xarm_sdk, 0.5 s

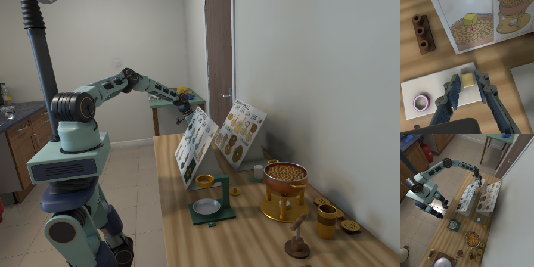R 584 499 42, 45 -1 -89, -3 -100 0, 32. Base. Camera 297 -967 565, 17 93 -31, 98 -20 -6
arm.set_servo_cartesian([583.8, 499.5, 41.8, -179.8, -27.0, -1.7])
arm.set_gripper_position(196)
base.move(0.0, 0.0, 0.0)

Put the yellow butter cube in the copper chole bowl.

arm.set_servo_cartesian([583.6, 499.7, 41.8, -179.8, -27.0, -1.7])
arm.set_gripper_position(116)
base.move(0.0, 0.2, 0.0)
